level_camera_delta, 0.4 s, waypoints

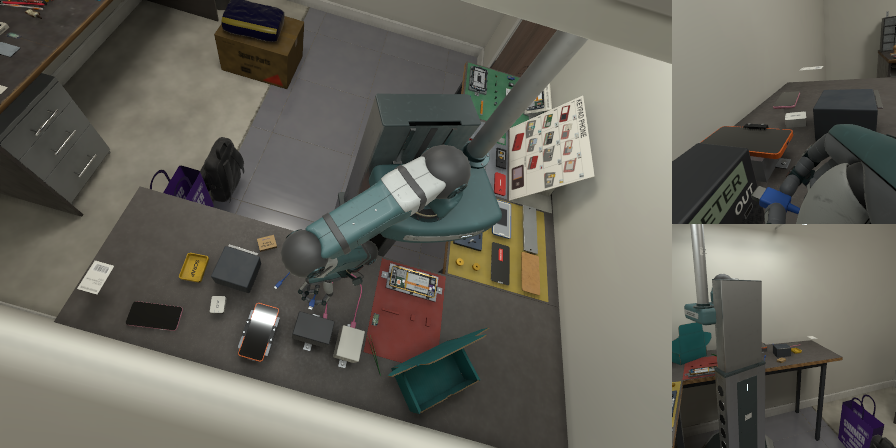R 66 1035 217, -19 66 -73, -97 -2 24, 5, tips 20 32 107, 18 59 108, 6 45 62. Base. Camera 1102, 12 89 43, 99 -14 0

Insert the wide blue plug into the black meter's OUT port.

R492530493513492500495t499518489i504483488m500500501 B500500500
